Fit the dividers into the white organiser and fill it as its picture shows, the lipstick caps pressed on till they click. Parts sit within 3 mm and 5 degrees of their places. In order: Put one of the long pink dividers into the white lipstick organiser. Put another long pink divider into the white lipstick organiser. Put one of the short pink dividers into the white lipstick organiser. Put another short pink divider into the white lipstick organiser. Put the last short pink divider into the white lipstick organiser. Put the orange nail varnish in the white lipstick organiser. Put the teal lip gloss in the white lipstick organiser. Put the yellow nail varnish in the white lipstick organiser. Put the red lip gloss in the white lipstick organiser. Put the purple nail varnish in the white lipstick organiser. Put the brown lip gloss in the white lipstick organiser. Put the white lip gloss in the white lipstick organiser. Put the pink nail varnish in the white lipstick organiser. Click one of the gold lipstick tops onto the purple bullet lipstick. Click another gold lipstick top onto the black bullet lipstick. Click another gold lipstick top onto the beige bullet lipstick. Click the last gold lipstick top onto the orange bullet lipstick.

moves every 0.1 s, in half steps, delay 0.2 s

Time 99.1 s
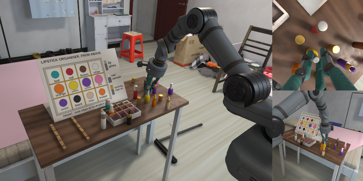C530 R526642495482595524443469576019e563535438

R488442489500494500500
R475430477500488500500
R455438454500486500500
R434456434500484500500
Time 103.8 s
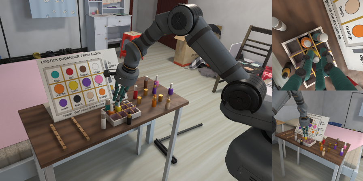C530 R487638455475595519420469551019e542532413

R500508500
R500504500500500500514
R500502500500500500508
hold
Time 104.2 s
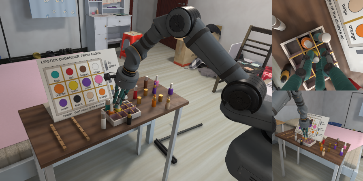C530 R487641455475595519420468551019e541533413

hold
hold
hold
R500486500
R500470500500502500509
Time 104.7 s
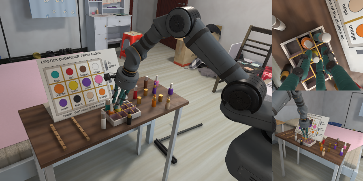C530 R487641455475595519420468551027e541533413

R501450502
R506438511500504500500
R521450539500510500500
R538472570498516501500
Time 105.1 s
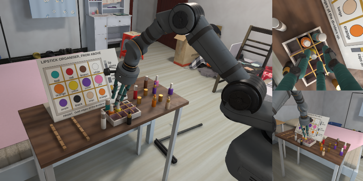C530 R488629457475595520421468553036e544528411

R545494586496520501500
R547504590498520501500
R546508588498518501500
R547508585498518501500
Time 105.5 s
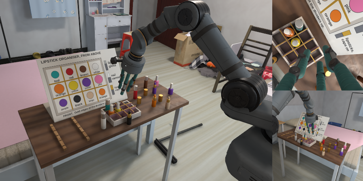C530 R496628473477595522429469563036e549530420

R548508587500520500500
R545508586500518500500
R539510571500516500500
R528510554501512502500
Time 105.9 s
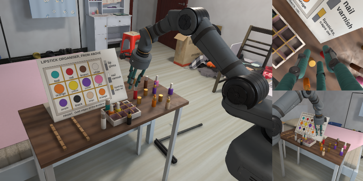C530 R506630492481595523438470573036e554536432

R514506529501506502500
hold
hold
hold
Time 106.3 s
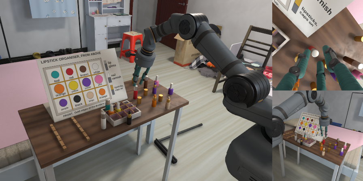C530 R510631499481595524443470576036e556540437

hold
hold
R496510506
R491520511
R493530511
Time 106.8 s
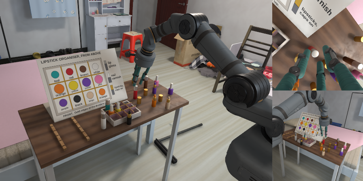C530 R510631499481595524443469576036e556541437

R496530506
R498524501
R500516500502500499481
R501510502
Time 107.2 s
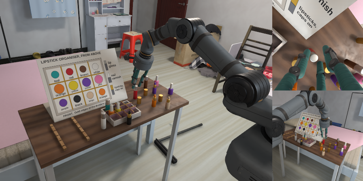C530 R509637501481595524442470576036e554545439

R500506500
hold
hold
hold
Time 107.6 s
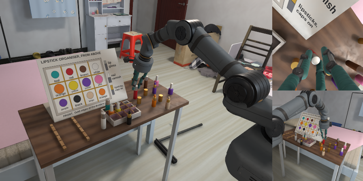C530 R509639501482595525442469576026e554546439

hold
hold
hold
hold
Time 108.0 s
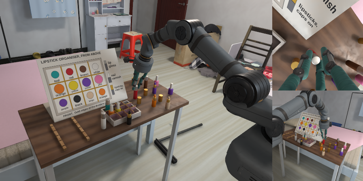C530 R509639501482595525442469576025e554546439

R498488501
R497476497500496500500
R486464484500486500500
R473460465498478501500
R459464446498472501500
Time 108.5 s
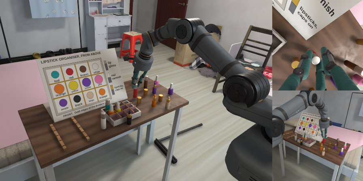C530 R508635500481595524439469573025e555543438

R453474434500468500500
R446478427500464500500
R446480427497466499500
R447480429497466499500
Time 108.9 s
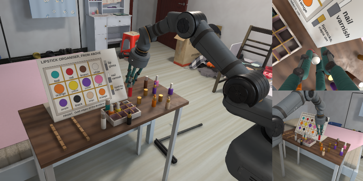C530 R498628486475595519424469557025e552537431

R448480431500466500500
R448484427500466500500
R449492428498468501500
R461510447498474501500
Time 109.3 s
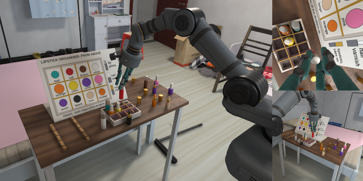C530 R485624469472595511410470532025e548534424

R477528470498480501500
R492524490
R497508499501496502500
R500498500
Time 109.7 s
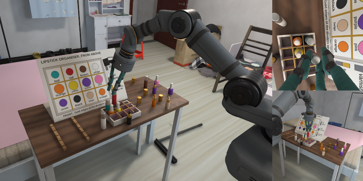C530 R480628463471595507407470522025e545536423

R500498500500500500500
R500500500
hold
hold
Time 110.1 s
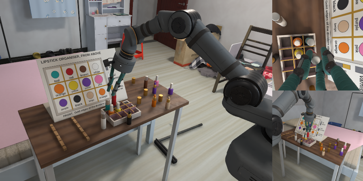C530 R480628463470595507407470521025e545536423

hold
hold
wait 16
R502504499503500501500
R502510499506500500500
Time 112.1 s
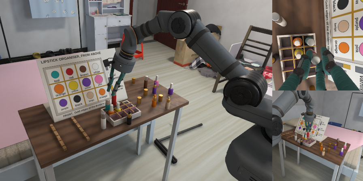C530 R480628463470595507407470521025e545536423

R501522497
R499532498
R500534500
R501530502
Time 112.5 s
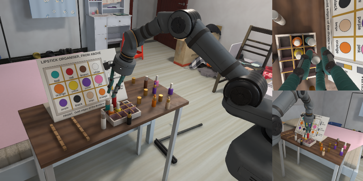C530 R481632462470595509407469520025e544536422

R500522500
R500516500
R500510500
R500506500500500500514
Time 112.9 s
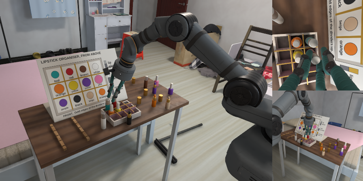C530 R481638463470595509407469521025e543539423

R500500500500500500507
hold
R500500500
hold
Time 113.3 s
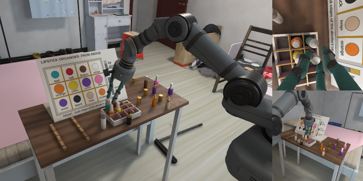C530 R481638463470595509407469521032e543539423

hold
R500486500
R500466500
R508442504500504500503
R521432512500508500500
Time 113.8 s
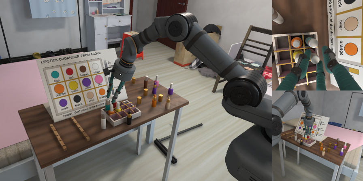C530 R481634463470595509407469521032e543537423

R549450532500514500497
R576480553498518501500
R593498564498520501500
R595502563498520501500
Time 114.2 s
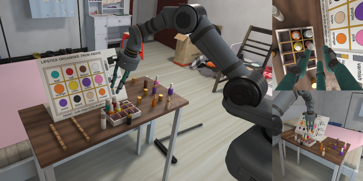C530 R490624469471595512410468529031e551530423

R592504560500520500500
R592504560499520498500
R592504560497520499500
R594506561498520501500
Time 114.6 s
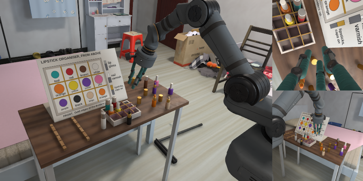C530 R510625482472595516415468543030e562526430

R592506560500520500500
R592504560499520498500
R591504558499520498500
R592506560500522500500
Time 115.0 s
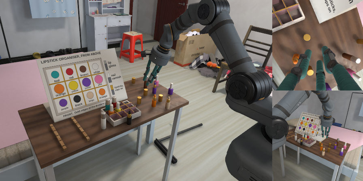C530 R531626496475595519423469555030e573526437

R592504562498522501500
R592504560498520501500
R592508562500520500500
R589516557500520500500
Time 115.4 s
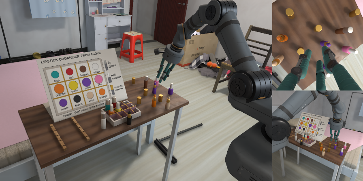C530 R553627510478595522434469569030e583528444

R567530543500518500500
R540542527500514500500
R517530513
hold
